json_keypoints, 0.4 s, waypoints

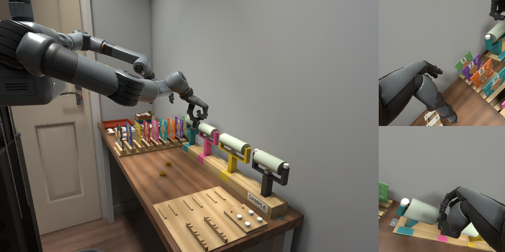R 679 53 167, 1 0 -100, 100 -6 0, 0, tips 16 39 104, 24 52 106, 6 44 68, -13 42 60. L 563 360 209, 0 0 -100, -100 -2 0, 96, tips 17 13 122, 29 -106 123, 6 -107 125, -18 -107 121. Base. Camera 325 -981 476, 28 92 -29, 96 -28 2
{"right": {"points": [678.1, 52.3, 286.9, 668.7, 53.3, 166.9, 688.7, 52.0, 167.0], "thumb": [16.4, 39.0, 104.1], "index": [24.5, 52.3, 106.0], "middle": [5.6, 43.6, 68.0], "ring": [-13.4, 42.0, 60.0]}, "left": {"points": [562.6, 360.6, 328.8, 504.7, 359.0, 208.8, 620.7, 361.6, 208.8], "thumb": [16.9, 12.6, 122.0], "index": [29.1, -106.0, 123.5], "middle": [5.6, -106.9, 124.6], "ring": [-18.0, -107.0, 121.0]}, "base": [0.0, 0.0, 0.000]}

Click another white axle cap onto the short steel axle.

{"right": {"points": [678.9, 21.6, 333.9, 660.5, 23.5, 213.9, 696.2, 19.8, 213.8], "thumb": [17.0, 24.5, 108.2], "index": [25.6, 67.0, 109.1], "middle": [5.6, 43.7, 75.2], "ring": [-13.5, 40.5, 66.4]}, "left": {"points": [564.5, 361.2, 328.1, 506.4, 359.5, 208.2, 622.3, 362.1, 208.0]}, "base": [0.1, 0.0, 0.001]}
